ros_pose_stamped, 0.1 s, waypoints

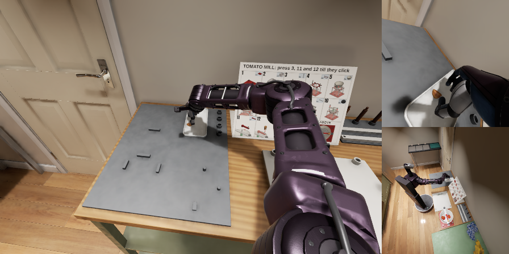R 579 -404 44, 0 0 -100, 90 -44 0, 17, tips 14 19 91, 14 60 91, 5 37 62, -8 34 55, -18 33 50. Base. Head -37 42. Camera 117 -54 527, 59 -45 -67, -61 -79 0
pose: {position: {x: 0.5786, y: -0.4040, z: 0.0436}, orientation: {x: -0.847, y: -0.531, z: 0.000, w: 0.001}}
gripper: {position: 0.0171}
thumb: {thumb_x: 0.0139, thumb_y: 0.0187, thumb_z: 0.0905}
index: {index_x: 0.0142, index_y: 0.0599, index_z: 0.0914}
middle: {middle_x: 0.0053, middle_y: 0.0370, middle_z: 0.0623}
ring: {ring_x: -0.0080, ring_y: 0.0342, ring_z: 0.0549}
little: {little_x: -0.0176, little_y: 0.0329, little_z: 0.0499}
base: {forward: 0.0000, left: 0.0000, turn_left: 0.000}
head: {pan: -0.653, tilt: 0.735}

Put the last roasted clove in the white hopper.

pose: {position: {x: 0.5779, y: -0.4041, z: 0.0348}, orientation: {x: -0.835, y: -0.551, z: 0.000, w: 0.001}}
gripper: {position: 0.0168}
thumb: {thumb_x: 0.0139, thumb_y: 0.0185, thumb_z: 0.0905}
index: {index_x: 0.0145, index_y: 0.0599, index_z: 0.0919}
middle: {middle_x: 0.0054, middle_y: 0.0367, middle_z: 0.0617}
ring: {ring_x: -0.0081, ring_y: 0.0342, ring_z: 0.0550}
little: {little_x: -0.0171, little_y: 0.0330, little_z: 0.0498}
base: {forward: 0.0002, left: 0.0000, turn_left: -0.001}
head: {pan: -0.635, tilt: 0.733}
